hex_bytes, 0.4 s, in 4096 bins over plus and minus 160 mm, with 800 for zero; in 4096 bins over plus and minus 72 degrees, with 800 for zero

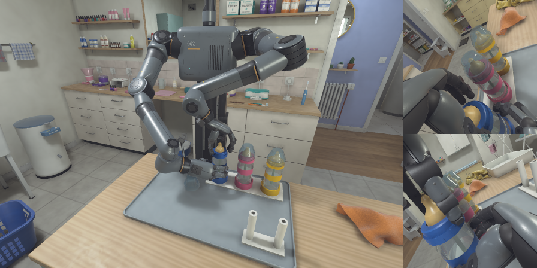R 69 466 653, 60 43 67, 74 0 -67, 61, tips 19 6 124, 27 83 124, 6 83 124, -14 43 57. L 78 387 660, 0 100 -1, -97 0 -23, 59, tips 25 -7 124, 27 -82 125, 6 -84 124, -14 -43 56. Camera 550, 0 44 90, 100 0 0

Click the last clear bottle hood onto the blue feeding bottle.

85A7E75C57E07048210677E476C80581F8CF8018008EB8018017DF8748FB79656680380548E3C57958337FA80F7AD8018007BE80280181A86E
